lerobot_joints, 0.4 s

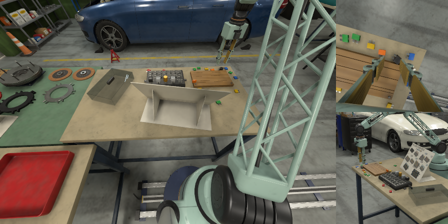R joints 17 43 78 -1 61 156, 880 -260 95, -4 -1 -100, 14 -99 1, 51. Torso joints 24. Camera 52 207 583, 58 -3 -82, -4 -100 0
{"j1.pos": 16.6, "j2.pos": 42.8, "j3.pos": 78.4, "j4.pos": -1.4, "j5.pos": 60.7, "j6.pos": 156.3, "grip.pos": 29, "t1.pos": 24.1}

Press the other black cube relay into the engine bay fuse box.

{"j1.pos": 18.0, "j2.pos": 43.3, "j3.pos": 78.9, "j4.pos": 0.3, "j5.pos": 58.0, "j6.pos": 157.2, "grip.pos": 29, "t1.pos": 24.2}
